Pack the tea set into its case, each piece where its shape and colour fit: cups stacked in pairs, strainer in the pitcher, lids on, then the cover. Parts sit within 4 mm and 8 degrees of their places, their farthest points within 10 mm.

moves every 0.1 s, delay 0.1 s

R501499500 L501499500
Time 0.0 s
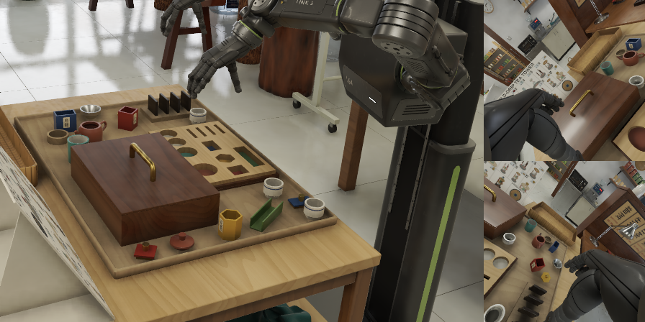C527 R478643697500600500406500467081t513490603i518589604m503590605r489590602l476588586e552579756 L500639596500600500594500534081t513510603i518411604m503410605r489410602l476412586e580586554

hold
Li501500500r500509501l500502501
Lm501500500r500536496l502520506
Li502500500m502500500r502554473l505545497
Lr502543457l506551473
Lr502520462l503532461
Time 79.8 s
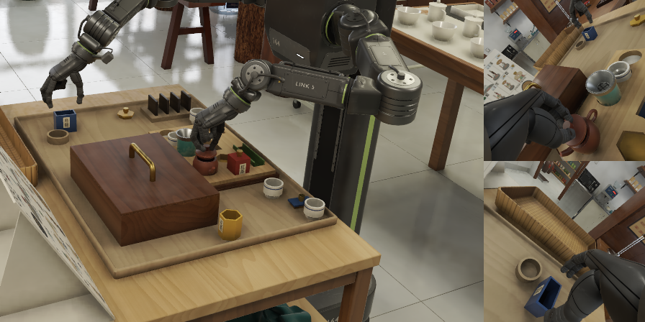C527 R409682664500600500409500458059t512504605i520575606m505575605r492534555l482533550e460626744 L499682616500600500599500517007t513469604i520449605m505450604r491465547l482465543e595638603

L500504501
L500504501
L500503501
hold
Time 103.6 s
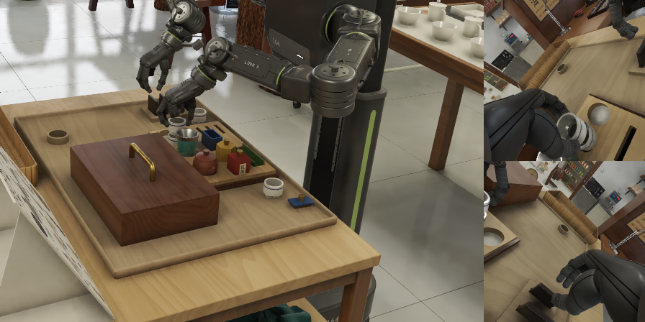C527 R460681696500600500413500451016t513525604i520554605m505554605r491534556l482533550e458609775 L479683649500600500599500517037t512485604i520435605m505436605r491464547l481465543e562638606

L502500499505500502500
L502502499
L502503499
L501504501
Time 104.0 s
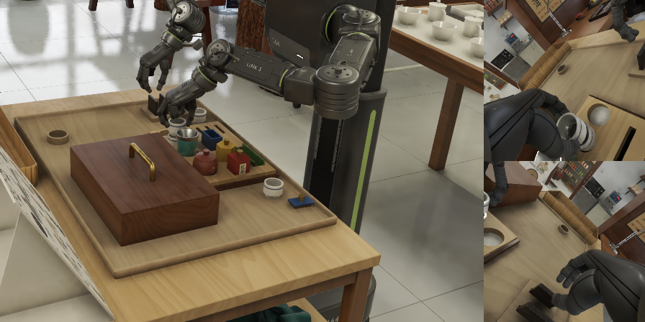C527 R460681696500600500413500451016t513525604i520554605m505554605r491534556l482533550e458609775 L479684648498600504599501517037t512485604i520435605m505436605r491464547l481465543e564639605

L500505501
hold
hold
hold
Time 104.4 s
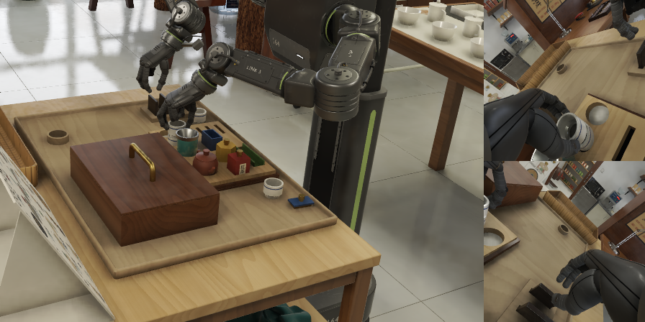C527 R460681696500600500413500451016t513525604i520554605m505554605r491534556l482533550e458609775 L479685648498600504599501517037t512485604i520435605m505436605r491464547l481465543e564640605

hold
R501508500 L501503501
R501515500 L501506501t501492499i500505499m500504499
R501520500 Lt500497500i500502500m500501500
R501520501 L501502500t500501500i500499500m500499500
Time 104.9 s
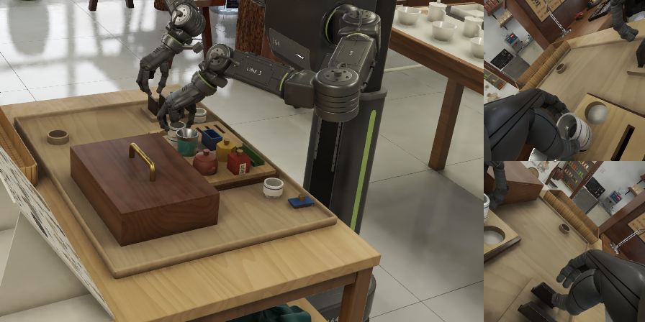C527 R460685696500600500413500451016t513525604i520554605m505554605r491534556l482533550e458612774 L479686648498600504599501517037t512486605i520435605m505436605r491464547l481465543e564640605

R501515501 Lt500501500i500498500
R501511501t500502500i500498500m500498500 L501498500t500501500i500498500m500498500
R501506501t500504500i500496500m500496500 L501493501t500502500i500497500m500497500
R501504501i500496500 L502487500t500504500i500496500m500496500
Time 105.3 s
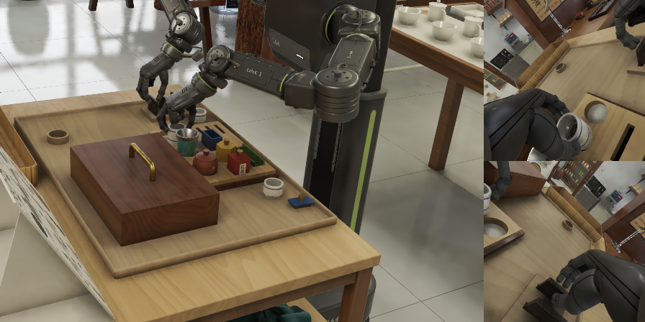C527 R460689696500600500413500451013t513527604i520552605m505552605r491534556l482533550e457614773 L479686648498600504599501517042t512487605i520433605m505433605r491464547l481465543e565640605

Rt500504500i500496500m500496500 L506479497i500497500r500500501l500500501
Rt500503500i500496500m500496500 L512474492i500499500r500500503l501502502
Rt500503500i500495500m500496500 L523477483500499500500r500502505l501502504
Ri500495500m500496500 L533485475r500501503l500501503
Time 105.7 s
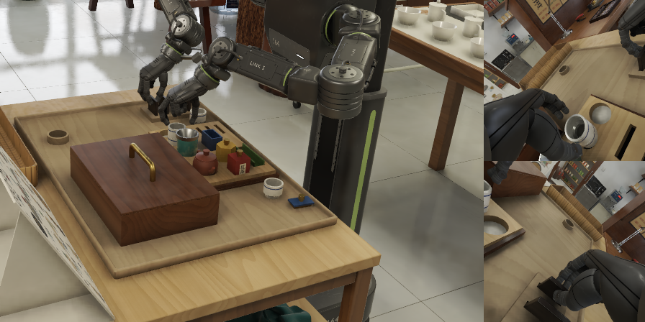C527 R460690696500600500413500451005t513530604i520547605m505547605r491534556l482533550e457615773 L482679646498600504599501517048t512491605i520430605m505430605r491465550l482467545e568637604

Rt500501500i500499500m500499500 L543492467499498499500r501502503l500500502e553488490
Rt501507498i499498499m500499499r500500498l500500499 L549496462t501497500i500503500m500503500r500501504l501500504
Rt501509497m500498498l500500498 L552498459499498499500t501491500i500508500m500508500
Rt501509497i499496498m500496498r500500497 L554500459499498499500t500495500i500506500m500506500
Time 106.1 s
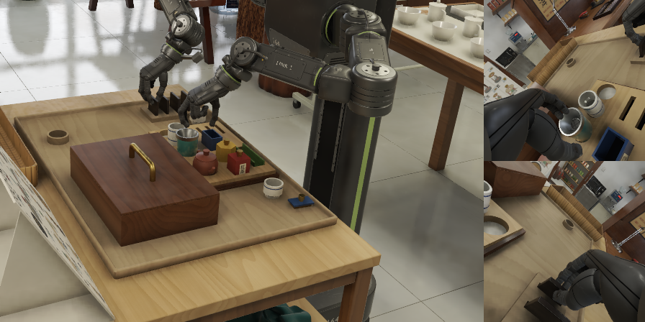C527 R460690696500600500413500451004t513531604i520547606m505547605r491534554l482533549e457615773 L497677635498600503598501519042t513488605i520434606m505434605r491466555l482467549e587634602

R501497500l501500498 L554500459t500494499i500503499m500502499r500499500l500499500
R501494500r500500498l501500498 L554500459499498499500t500499500i500503500m500502500r501500500l500500501
R502490500r500500498e501491500 L554499459t500496500i500505500m500505500
R504484499 L554499459499498499500m500504500l500501500
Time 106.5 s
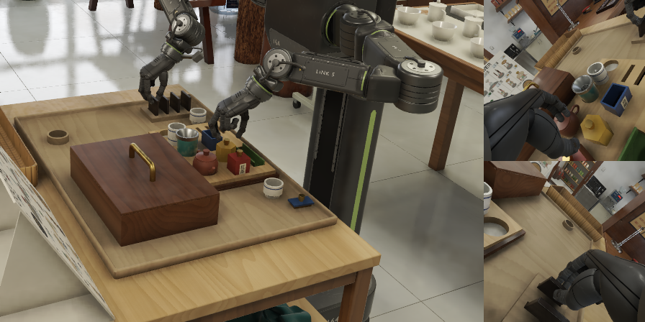C527 R460689695500600500413500451003t513531604i520547605m505547605r492534552l483533547e457614773 L514678622498600503598501521032t513483604i520439605m505438605r492466555l482467550e611631606

R512474495r500500498l500500498 L554499459t500499500i500501500m500502500
R521464489e507470486 L554499459498498499500t500495499i500502499m500502499r499500499l500500499
R534459482e512458472 L554499458t500499500i500501500m500502500r499500500
R545460475e520446457 L553500459499498499500t500498500i500502500m500501500
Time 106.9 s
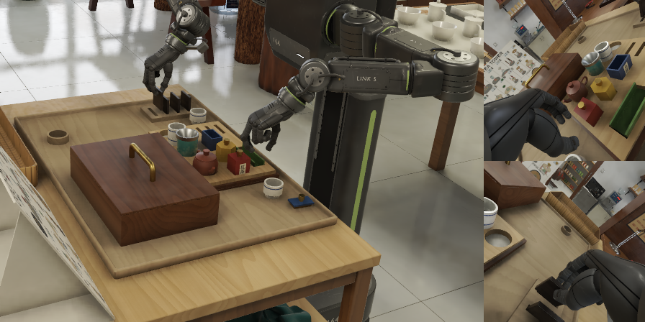C527 R466679693500600500413500451003t513531604i520547605m505547605r492534550l482533545e459606769 L532677609499600501598501522024t513479604i520442605m505442605r492466555l482467550e630626615

R553470471r500501499l500501499e527445445 L551504460499498499500t500494499i499503500m500502500r500500498l500499498e537494529
R556481469e533450438 L547510464t500499500i499500500m500501500r500500501l500500501e529496525
R558491469e536461436 L538519471t500501500i500499500r500500501e520498518
R557496469e533476439 L528526479499499500500m500499501l500500501e511499511
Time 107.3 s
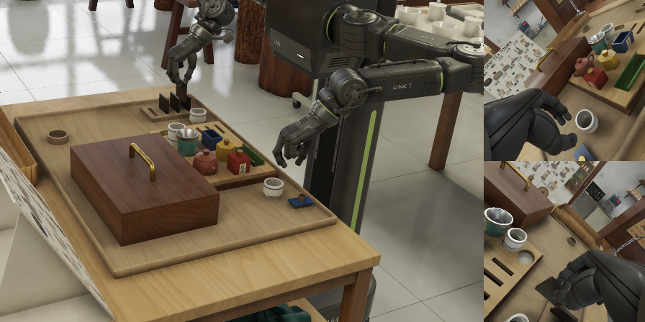C527 R483671683499600500413500451003t513531604i520547605m505547605r492534549l482534544e469590751 L547680597500600501597500524022t513477604i519443605m505443605r491466555l482467550e640625624

R555499471r500501499e532484444 L517526488
R551501473e531491449 L509521494
R542507478 L504512499
R532514484e512513465
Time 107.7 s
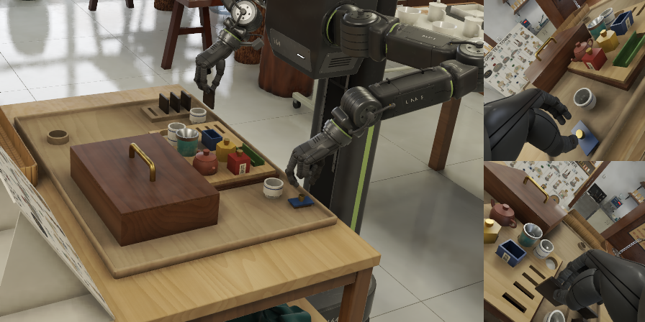C527 R500672674499600500413500451003t513531604i520547605m505547605r492535548l482534544e480586734 L552688594500600500597500524024t513479604i520442605m505442606r491466555l482467550e641624625

R520523491e496530474 Ll501500500
R510529496e485542482
R504528500e483542488
R501523501e486533493
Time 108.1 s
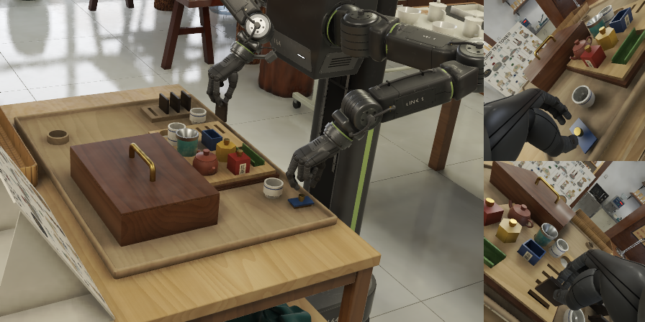C527 R505680672500600501413500451003t513531604i520547605m505547605r492535548l482534544e478596727 L552688594500600500597500525024t513479604i520442605m505442606r491466555l482467550e641625625

R501513501e492520496
hold
hold
hold
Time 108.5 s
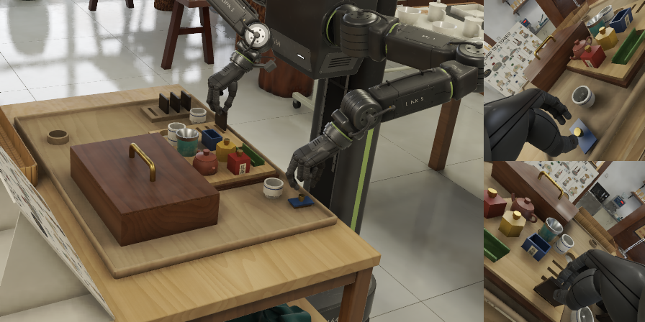C527 R505683672500600500413500451003t513531604i520547605m505547605r492535548l482534544e476601726 L552688594500600500597500525024t513479604i520442605m505442606r491466555l482467550e641625625

hold
hold
hold
R500499502
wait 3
R499500501
R498501501
R498502501
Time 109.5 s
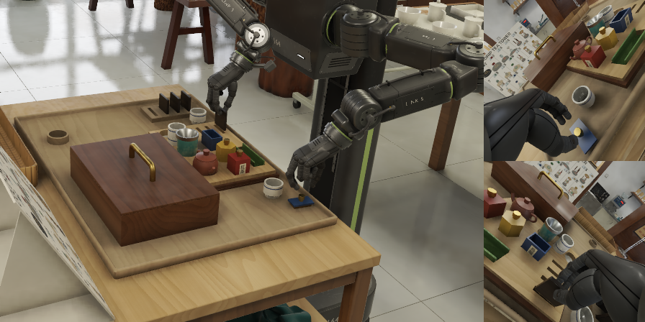C527 R505683672500600500413500451003t513531604i520547605m505547605r492535548l482534544e475601726 L552688594500600500597500525024t513479604i520442605m505442606r491466555l482467550e641625625

R499502502
R500502502
R500502502
R501503501
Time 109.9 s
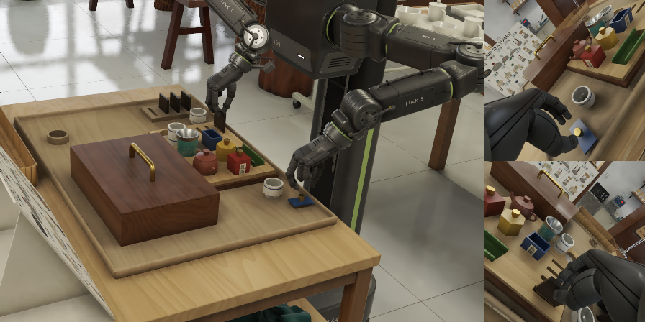C527 R504684672500600500413500451003t513531604i520547605m505547605r492535548l482534544e475602726 L552688594500600500597500525024t513479604i520442605m505442606r491466555l482467550e641625625

R501504501
R501504501
hold
hold
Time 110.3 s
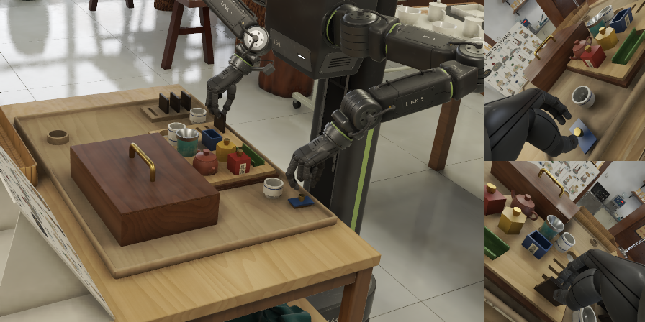C527 R504685672500600500413500451003t513531604i520547605m505547605r492535548l482534544e475603725 L552688594500600500597500525024t513479604i520442605m505442606r491466555l482467550e641625625

hold
R500499501
hold
R500501501t501509498m499495498 L500504501
R500505501t501509497r500501499l500501499e497509499 L500511501
R500508501e496513498 L500517502
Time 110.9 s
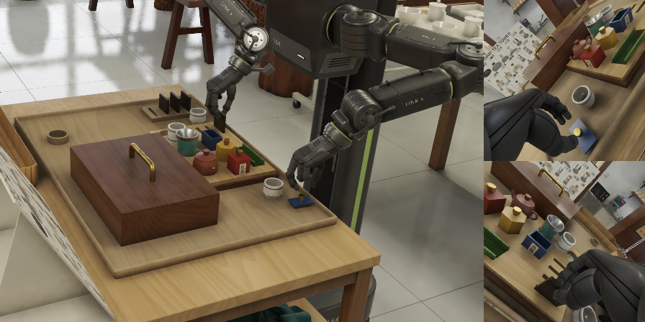C527 R504686672500600500413500451003t513531604i520547605m505547605r492536548l482534544e475603725 L552689594500600500597500525024t513479604i520442605m505442606r491466555l482467550e641625625

R500509501e496513498 L501518502
Rt500504499i500498500m500498499e497509499 L500515502
R501502502t500500501i500499500m501500500r500499501l500499501 L501511501
Rt500499500i500501500m500501500 L501507501t500496500i500504500m500506499
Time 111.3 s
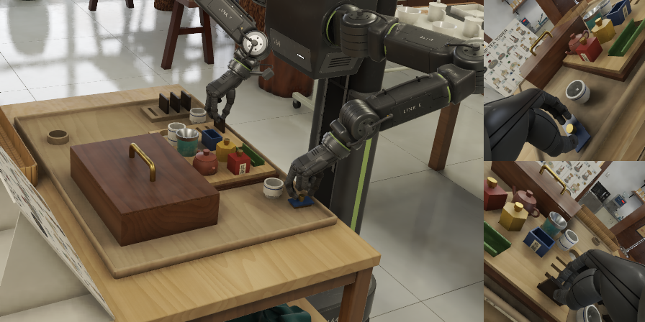C527 R504688672500600500413500451004t513530605i520547606m505547605r492536548l482535543e474607725 L552695594500600500597500525024t513479604i520442605m505442606r491466555l482467550e640625624

Rt500499500i500502500m500502500 L500504501
R500496502t500498500i500503500m499502500 L500502501i500504500m500505499
R499492502t500497500i500503500m500503500e501489503 Lt500497500i500504500m500504500
R494485506t500496500i500504500m500504500r500500501l500500501e504476508 Lt500497500i500504500m500504500
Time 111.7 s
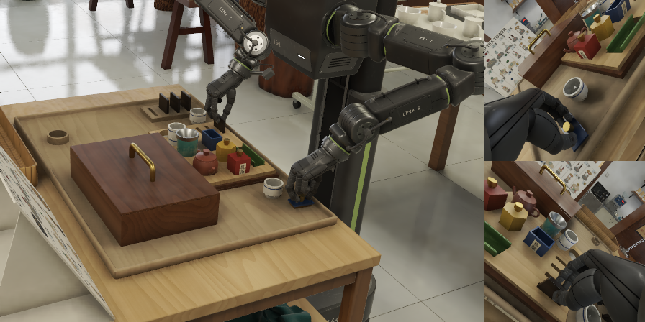C527 R504687672500600500413500451009t513528605i520550606m505550605r492535548l482534544e474606725 L552696594500600500597500525014t513475604i520447605m505448605r491466555l482467550e639625623

R488478511m500504500l501499502e507461515 Lt500497500i500504500m500504500
R478477519m500503500r500498503l501498503e503459526 Lt500497500i500504500
R468482527i500501500r500498503e494468538 Lt500501500i500499500m500499500
R459490533r500498503l500499502e485481547 Lt500496499i499501499m500501499r500500499
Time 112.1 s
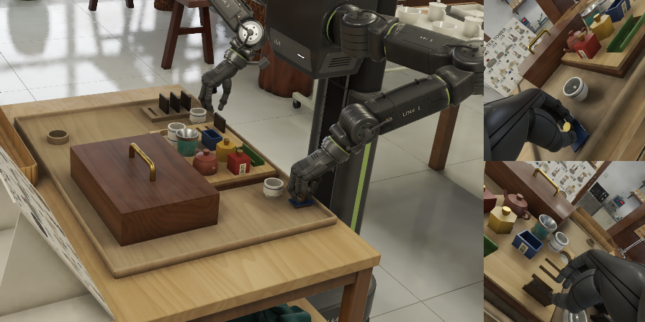C527 R498681676500600500413500451015t513525605i520553606m505554605r492533551l482532547e474595732 L552696594500600500597500525010t513473604i520450605m505451605r491466555l482467550e639625623

R454496538r500500502e480491554 Lt501492497i499503498m500504498r500500497l500500498
R451498540r500500502l500500501e480495557 L500496501
R451500541l500500501e482498560 L500490502t500493498i500504499l501500498
R452500540e486500559 L498479505500502500500r500500498l501500498
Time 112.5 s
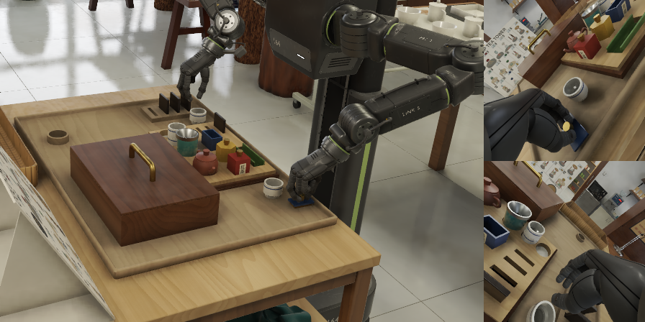C527 R483680688500600500413500451016t513525605i520553606m505554605r492533554l482532548e468592750 L552695594500600500597500525008t513471604i520451605m506452604r492466553l482467548e639625624

R456500537r500500501l500500501e489504557 L493466510500506500500r500500498
R463499531e489511552 L486457517500512500500r500500498l500500498
R471499524r500501501e491514542 L479452524500518500500
R481501517l500501501e493514529 L474457529500523500500r500500498l500500498
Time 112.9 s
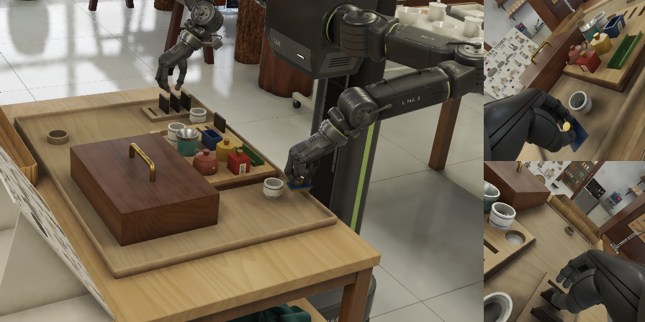C527 R470680698500600500413500451016t513525605i520553606m505554605r492533555l482532549e463595768 L548684598500600500599500515008t513472604i520451605m506452604r492467551l482467546e640625624

R489504510e494514516 L471468533500525500500
R496505505e495512507 L471480534500526500500
L470490534500526500500t501493498r500499498l500499499
R500502501 L470496534500526500500
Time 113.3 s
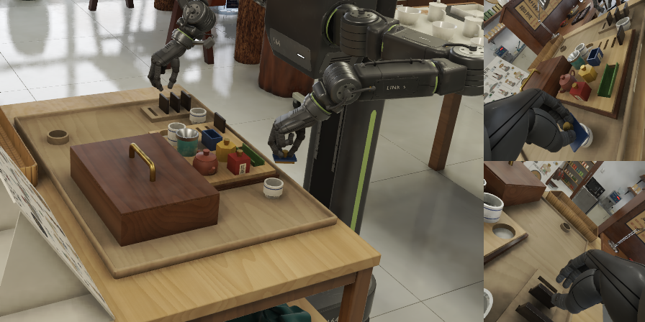C527 R467681700500600500413500451016t513525605i520553606m505554605r492534555l482533550e462598772 L538676608500600500599500487008t513472604i520451605m506452604r492466549l482466544e633626618

L470498535500526500500
L470499535500526500500
L470499535500526500500
L470499534500526500500
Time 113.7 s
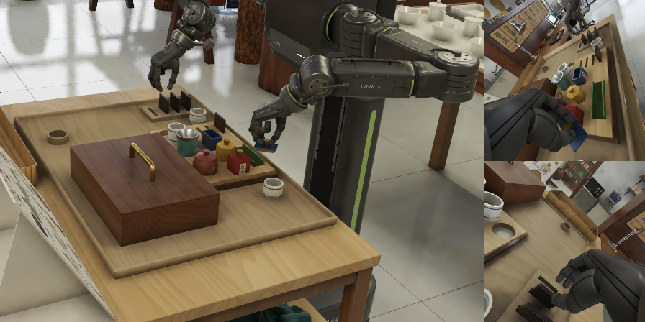C527 R467682700500600500413500451016t513525605i520553606m505554605r492534555l482533550e462599772 L528675618500600500591499459008t513472604i520451605m506452604r492466548l482466544e622628611

L470499534500525500500
L470499535501525500500
L470499535501525501500
L470499535501526501500
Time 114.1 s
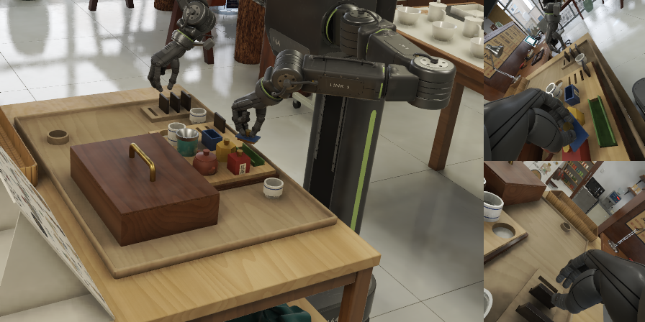C527 R467682700500600500413500451016t513525605i520553606m505554605r492534555l482533550e462599772 L518675628501600500576500435008t513472604i520451605m506452604r492466548l482466544e608630605

L470499534500526501500
L470499534500526500500e445504493
L470499534500525500500e442504497
L472499533500524500500e447502499
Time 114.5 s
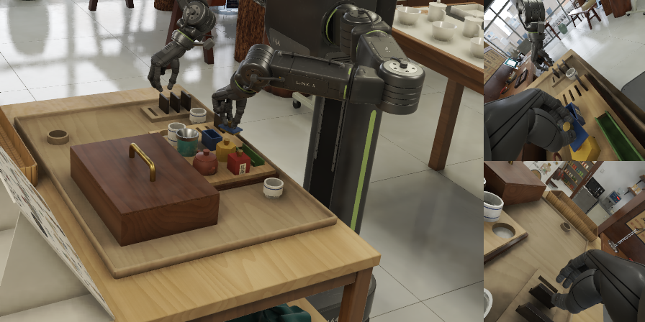C527 R467682700500600500413500451016t513525605i520553606m505554605r492534555l482533550e462599772 L508675639500600500554500416008t513472604i520451605m506452604r492466548l482466544e590632602

L476500530500521501500
L482504523500516501500
L489510514500510501500
L495515507500505500500
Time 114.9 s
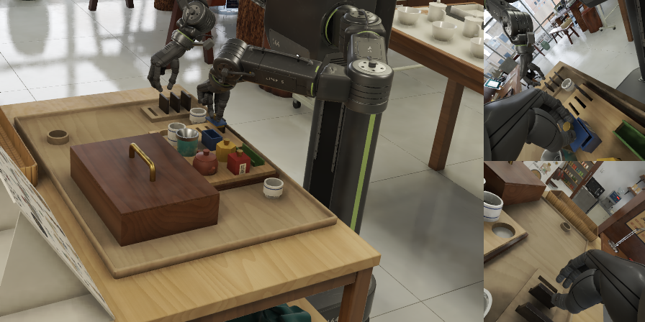C527 R466682700500600500413500451016t513525605i520553606m505554605r492534555l482533550e462599772 L501676646500600500536500407008t513472604i520451605m506452604r492466548l482466544e577633602

L499517503
L500514501
hold
L501503501
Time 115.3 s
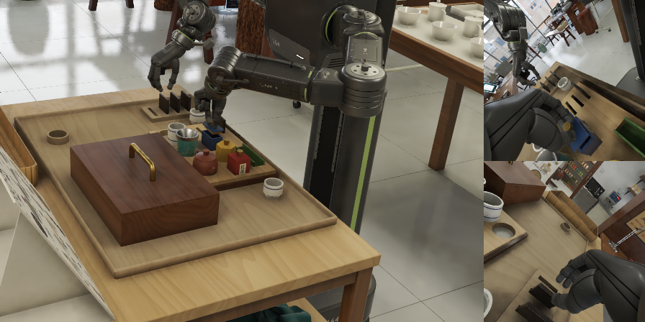C527 R467682700500600500413500451016t513525605i520553606m505554605r492534555l482533550e462599772 L500681647500600500534500406008t513472604i520451605m506452604r492466548l482466544e576635602

hold
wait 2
L500500501
L500501501
L500502501
